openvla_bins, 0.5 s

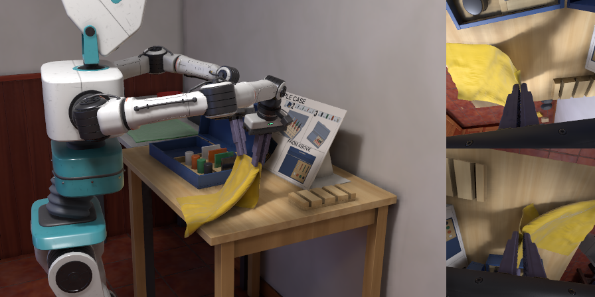R 108 40 1819, -14 83 53, -89 13 -43, 10. L 61 12 1908, 18 98 -10, 89 -12 44, 2. Base. Camera 744, 0 -95 -31

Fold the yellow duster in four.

141 130 135 130 127 129 10 140 129 135 129 129 126 9 128 128 128
